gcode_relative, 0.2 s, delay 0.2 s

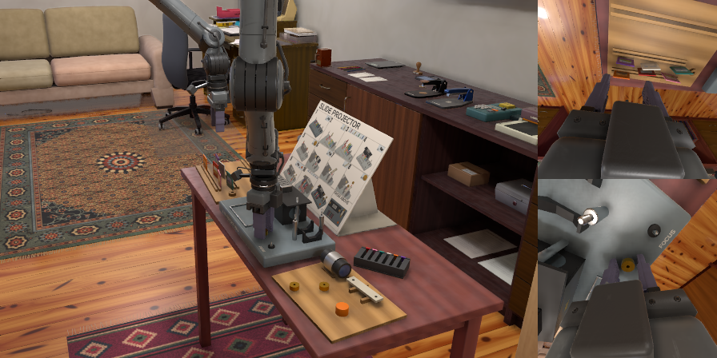R 123 -125 51, 0 0 -100, -86 -51 0, 34. L 267 398 171, 0 0 -100, -27 -96 0, 59. Base. Camera -540 -1175 718, 50 77 -39, 84 -54 1

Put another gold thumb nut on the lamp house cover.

T1 G91 G1 X-0.1 Y-0.5 Z0.0 A0.0 B0.0 C0.0 S0.2
